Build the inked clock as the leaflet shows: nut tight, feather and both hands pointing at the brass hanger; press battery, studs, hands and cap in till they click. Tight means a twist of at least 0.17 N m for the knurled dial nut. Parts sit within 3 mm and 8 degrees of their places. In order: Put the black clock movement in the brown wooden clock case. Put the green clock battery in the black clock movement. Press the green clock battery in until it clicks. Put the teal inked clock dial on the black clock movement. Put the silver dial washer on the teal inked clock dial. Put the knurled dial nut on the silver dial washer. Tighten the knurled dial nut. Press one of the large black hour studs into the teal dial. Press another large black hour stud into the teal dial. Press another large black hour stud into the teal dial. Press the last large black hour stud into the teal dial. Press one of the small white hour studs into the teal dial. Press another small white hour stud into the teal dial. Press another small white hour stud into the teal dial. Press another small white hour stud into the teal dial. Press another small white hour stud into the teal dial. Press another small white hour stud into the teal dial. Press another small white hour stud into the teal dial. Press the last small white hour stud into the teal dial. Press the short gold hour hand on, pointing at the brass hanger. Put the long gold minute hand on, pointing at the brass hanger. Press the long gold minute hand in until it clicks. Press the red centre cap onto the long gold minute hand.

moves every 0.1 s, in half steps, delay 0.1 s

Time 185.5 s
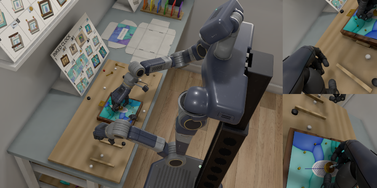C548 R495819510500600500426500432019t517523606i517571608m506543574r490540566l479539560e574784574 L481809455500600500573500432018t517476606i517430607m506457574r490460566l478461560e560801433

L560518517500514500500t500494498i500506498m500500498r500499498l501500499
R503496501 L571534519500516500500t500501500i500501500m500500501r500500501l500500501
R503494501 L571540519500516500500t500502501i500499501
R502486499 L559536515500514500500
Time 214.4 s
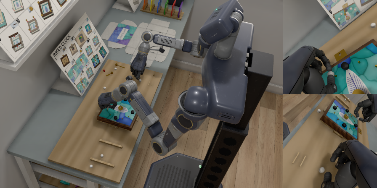C548 R520820572500600500462500408014t517526607i517567608m507544574r490541566l479539560e601776588 L477815507500600500595500470002t518466607i520443608m507455563r490457556l478458551e548798445

R502530496 L501518497
R502530496 L501514497
R501524497e501502497 L501512497
R501518497 L502510499
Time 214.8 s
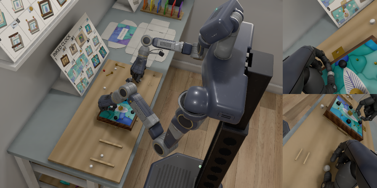C548 R520826572500600500462500408014t517526607i517567608m507544574r490541566l479539560e602778586 L477818507500600500595500470002t518466607i520443608m507455563r490457556l478458551e549799444

R502510499 L502508499
hold
L501502497
hold
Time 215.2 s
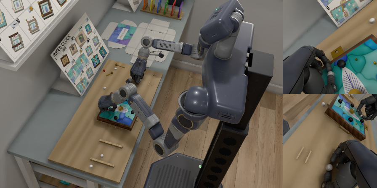C548 R520828572500600500462500408014t517526607i517567608m507544574r490541566l479539560e602778586 L477819507500600500595500470002t518466607i520443608m507455563r490457556l478458551e549799443

Rt500504500i500496500 Lt503489494i500511493
Rt500505500i500495500 L502506496t503487493i500512492
Ri500495500 L502510496
Ri500495500 L503512498i501513493
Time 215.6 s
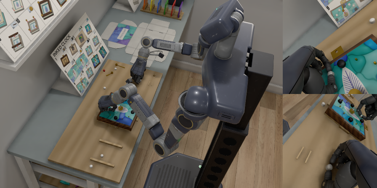C548 R520828572500600500462500408008t517530607i518564608m507544574r490541566l479539560e602778586 L477820507499600500595500470002t518466606i523444607m507455563r490457556l478458551e550799443

Rt500502500i500495500 L502514499i497513492
Ri500495500 L502518499
Rt500503500i500496500 L502520496t504487494i500513493
Rt500501499i500499499 L501520494
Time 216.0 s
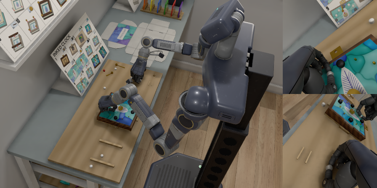C548 R520828572500600500462500408004t517532607i518558608m507544574r490541566l479539560e602778586 L477820507499600500595501470002t518466606i518443608m507455563r490457556l478458551e550799443

Rt501504497i501495497m500500499r500500499l500500499
Rt501508495i502491494m500500497r500500497l501500497 Lt500487494
Rt502512494i503488493
Rm500500497r500500497l501501497
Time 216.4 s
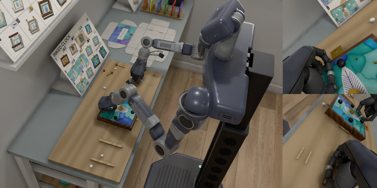C548 R520828572500600500462500408002t517534606i519558608m507544572r490541564l479539558e601778586 L477820507499600501595501470002t518466606i522443607m507455563r490457556l478458551e550799443

Rt501510495i499489494m500500497r500500497l501500497
R499492498t502511495m500500497l500500498 L502514496t501494497i499507496
R499476498t503511495i496489494m500500497r500500497l500500498 L502506496t501500500i500501500
R498458497m500500497l500500498 L502502496t500502500i500499500
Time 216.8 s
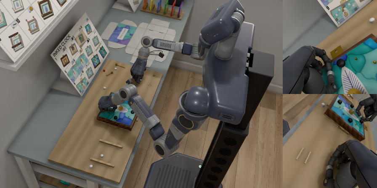C548 R520827572500600500462500408001t517534607i518557609m507544568r491540561l479539555e601778586 L477820507499600500595501470002t518466605i522443607m507455563r490457556l478458551e550799443

R496444491t502508495i502490494m500500497r499500497l500501498 Lt500503500i501497500
R486444473t502504498i501495497m500500497l500501498 L503500498t500505502i501496500
R473456451t502503498m500500497r500501498e472488512 L502494499t500506502i500492501m500501503r500501502l500501501
R459472434m500501498l500501499e459492507 L499482496t500503500i498494500m500501507r501503503l500500503
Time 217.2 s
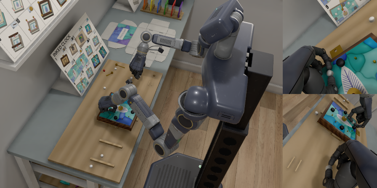C548 R517816568500600500462500408002t518533607i518557608m507544565r490540558l479540552e600776589 L478821507500600499595500470008t518470606i523439607m507455563r490457556l478458551e550799443

R451488422m500501500r500502499e448498499 L500470493t499501499i496496500m500502507r500502506l500501503
R448496417l500501500e442502494 L496466473m500500506r500501504l501502506
R448498417e440500490 L492472440i497500500m500500505
R446498415t500505497i501494497e438498487 L487482411i498500500r500500502l500500503
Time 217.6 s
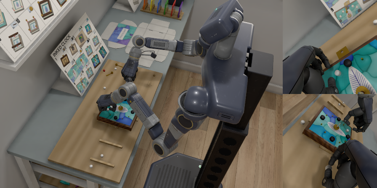C548 R506814551501600500462501407003t519533607i518557608m507545564r490542557l478541551e589775589 L477815503500600500595500470012t517472606i519434607m507457571r490460562l478460556e549799443

R448498414i501495497m500500499e435496484 L484492397r500500502l500500502
R453500421i501494496e439496482 L483498390r500500502
R457500435499500503500t500506497i501493496r500501499e446494482 L483500390r500500502
R468500450t500508496i501492495l500500499 L484500392r500500502
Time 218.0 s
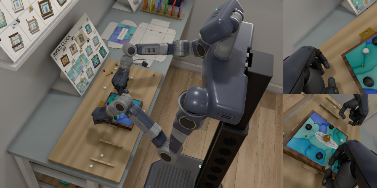C548 R495814534501600500462501407002t518533607i518557608m507545563r490543557l478542552e574774586 L473813480500600500595500470012t517472606i517434607m507457574r490460564l478461559e555800437

R481502465t500507497 L484498392
R491504480t501506497i502493496 L484498392r500500501
R497502492t501504498i501495498 L484500392
L484500392
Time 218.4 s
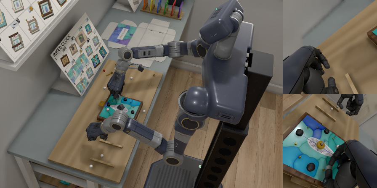C548 R491814527500600500462500407002t518533607i519557608m507545563r490543556l478542551e567773583 L469813456500600500595500470012t517472606i517434607m507457574r490460566l478461559e559801434

L484500392
Ri501495497 L484504399
L487512411
L493520437
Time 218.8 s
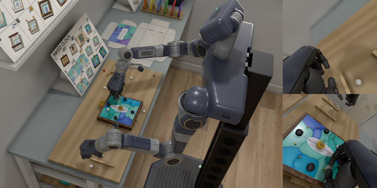C548 R491814527500600500462500408002t518533607i519557608m507545563r490543556l478542551e567773583 L465814433500600500595500470012t517472606i517434607m507457574r490460566l478461559e556801434

R502498499 L497528471
L499524491
L502510499
hold
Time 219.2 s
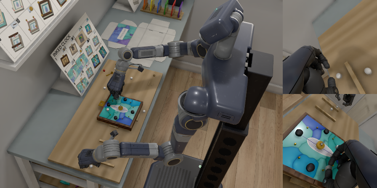C548 R490814527500600500462500407002t518533607i519557608m507545563r490543556l478542551e567773583 L464819427500600500595500470012t517472606i517434607m507457574r490460566l478461559e555800433

hold
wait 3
L502500503
hold
L503498501
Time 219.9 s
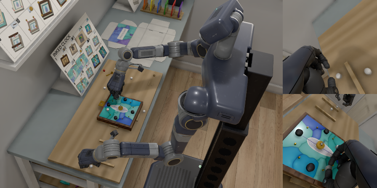C548 R490814527500600500462500407002t518533607i519557608m507545563r490543556l478542551e567773583 L464819427500600500595500470012t517472606i517434607m507457574r490460566l478461559e556801433

hold
R503502501 L502500499
R503510501 L502512499
R503518501 L503524501
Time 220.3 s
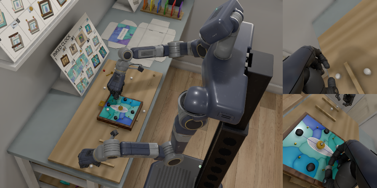C548 R491815527500600500462500407002t518533607i519557608m507545563r490543556l478542551e567773582 L464819427500600500595500470012t517472606i517434607m507457574r490460566l478461559e556801433

R503518501 L503530501
R502514499 L503530501
R502512499 L503524501
R503512498 L503520501
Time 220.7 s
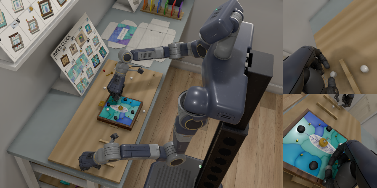C548 R491819527500600500462500408002t518533607i519557608m507545563r490543556l478542551e568775581 L465826427500600500595500470012t517472606i517434607m507457574r490460566l478461559e559801433

hold
R503502501 L500502500
Rt501505497i501494496l501500501
Rt501506497i501493496 L502498499
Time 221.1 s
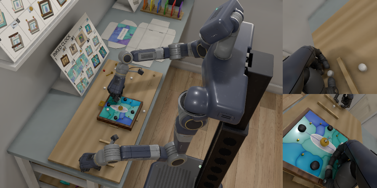C548 R491820527500600500462500407002t518533607i519557608m507545563r490543556l478542551e569776581 L465828427500600500595500470012t517472606i517434607m507457574r490460566l478461559e560801433

Rt501508496i501491495 Lt500496500i500504500
R502504499t501511495i502489494
R500508500t502512494i503488493 Lt500496500i500505500
R501512502t502513493i503487492 Li500505500
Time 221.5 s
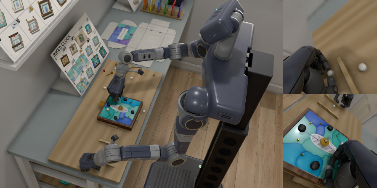C548 R491820527500600500462500408002t518533606i518557608m507545563r490543556l478542551e569776581 L465828427500600500595500470007t517469606i518438608m507457574r490460566l478461559e560801433

R503516501 L500500500t500498500i500505500
R503518501i503487493 Lt500498500i500504500
R501518502 Lt500497500
R500520500 Lt501498499i501503498r500500499
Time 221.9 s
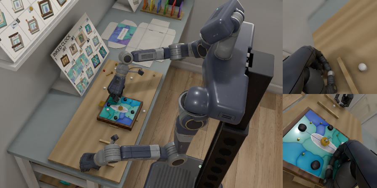C548 R491820527499600500462499408002t518534606i518557607m507545563r490543556l478542551e569776581 L465828427500600500595500470002t517467606i518442608m507457574r490460566l478461559e560801433

Lm500500498r500499498l501500498
R503518501 Lt501497498i501505498
Lm500500497r500500498
Lr500500498l500500499
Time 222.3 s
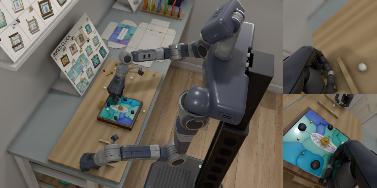C548 R491821527499600500462499408002t518534605i518558607m507545563r490543556l478542551e569776581 L465828427500600500595500470002t518466606i519443608m507457572r490459564l479461558e560801433

Lt500496498m500500498l500500498
R503512501t500507497i501493497 L500492500t500495498i501506497m500500498r500499498
R503506501t500499500i500499500 L500474500
R502502499t500498500i500501500 L501454504500498500500t500493497i501508496m500500498r500499498l500499499
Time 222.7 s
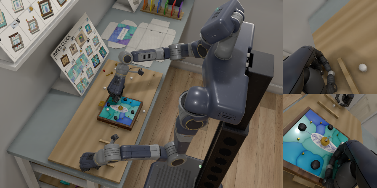C548 R491821527499600500462500408002t518534605i518558607m507545563r490543556l478542551e569776581 L465827427500600500595500470001t518466606i519443608m507457569r490459562l479460556e559801433

Rt500497500i500503500 L506440515500496500500
R503500501t500496501i499504500 L512442538500490500500t500492496i502509495m500499498r500500498l500499498
R503496501t500494502i499507500m500499503r500499502l500499502 L519460567500480500500t501491496i502510495
R503484501t499496501m500500506r500498505l500499504 L524478588500474500500i502510494m500499498r500499498l500500498
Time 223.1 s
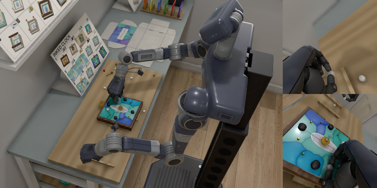C548 R491821527500600500462500407008t518530606i518561607m507545563r490543556l478541551e569776581 L466815434500600499597500476002t518466606i519443608m507456567r490459560l478459554e557801433

R504470502t499499500m500500506r500499504l500499503e494484512 L527490598500472500500t501490495i502511494m500500498
R509466520m499500506r500497504l501499505 L527498603500472500500m500500498r500499498l500499498
R519472548t500501500m499499505r500498504 L526500604502472499500t500491495i502510494m500500498r499499498
R527482574m500499504l500499504 L526500604502470499500t500491496
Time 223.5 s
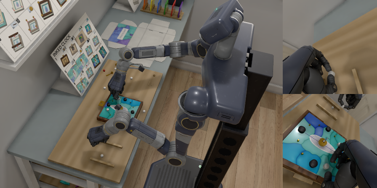C548 R492815530500600500462500408012t517527606i517566607m506544571r490540562l479540557e569774583 L471813456500600499600500497002t518466606i518443609m507456565r490457557l478459552e562801434

R531490590m500500502r500500502l500500502 L528500604500470500500t500492496i502509494
R533496597m500500501r500500502l500500501e543492524 L528500604500470500500m500500499r500500499
R534500595e540490523 L527500603500470500500i502508495
R534500595e537490518 L524498595502472499500
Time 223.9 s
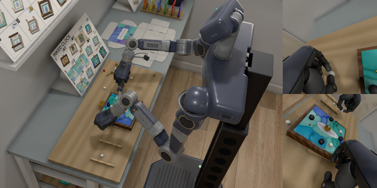C548 R498813551499600500462500408012t517528607i517566607m506543574r490540565l479539559e579773588 L477814479500600499598500520002t518466606i519443609m507455563r490457556l478458551e556800437

R533500594r500501501e533490516 L520498586502476499500t500493497
R530506586e526490513 L518502568500480500500
R527514574e518492509 L514504544500486500500
R518520551 L509504523503492501500
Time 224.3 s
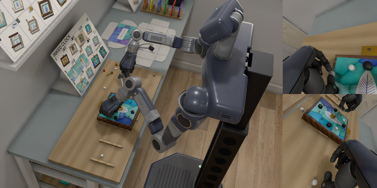C548 R505814571499600499462499408012t517528607i517566607m506543574r490540566l479539559e587771591 L481814497500600499593500536002t517466607i519443609m507455563r490457556l478458551e547797448

R508526522
R504522502
hold
hold
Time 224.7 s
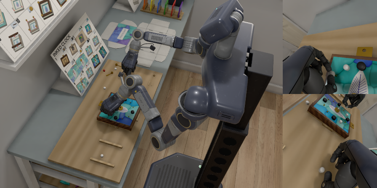C548 R507819576500600500462500407012t517528607i517566607m506543574r490540566l479539559e589772591 L482814499500600500592500538002t517466607i519443609m507455563r490457556l478458551e546797449

L502498499
hold
hold
L501500497
R499498496 L499500496
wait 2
